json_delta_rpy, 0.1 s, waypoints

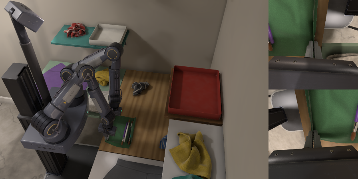R 315 -14 771, -14 1 -99, 99 -6 -14, 2. L 317 153 770, -14 1 -99, -99 6 14, 2. Base. Camera 681 -927 2154, -13 70 -70, 99 16 -2

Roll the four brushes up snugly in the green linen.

{"right": {"position": {"x": 0.2, "y": -0.1, "z": 0.0}, "rotation": {"roll": -0.1, "pitch": -0.6, "yaw": 0.0}, "grip": 0.09}, "left": {"position": {"x": 0.1, "y": -0.1, "z": 0.2}, "rotation": {"roll": 0.0, "pitch": -0.3, "yaw": 0.0}, "grip": 0.09}}
